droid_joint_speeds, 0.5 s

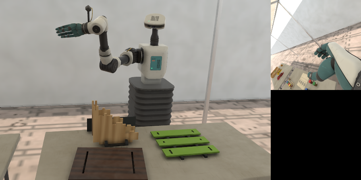R joints 82 38 76 105 102 -75, 395 -680 643, 16 -96 -24, -99 -17 0, 60, tips 15 9 125, 21 84 126, 4 85 125, -12 85 122, -27 83 111. Torso joints 359. Base. Camera 1905 -603 746, -93 23 -28, 23 97 5

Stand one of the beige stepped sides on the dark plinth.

[0.00, -0.01, 0.01, -0.01, 0.00, -0.01, 0.37, 0.000, 0.000, 0.000, 0.000, 0.000, 0.000, 0.000, 0.000, 0.000, 0.000, 0.000, 0.000, 0.000, 0.000, 0.000, 0.000, 0.000, -0.001, 0.001]
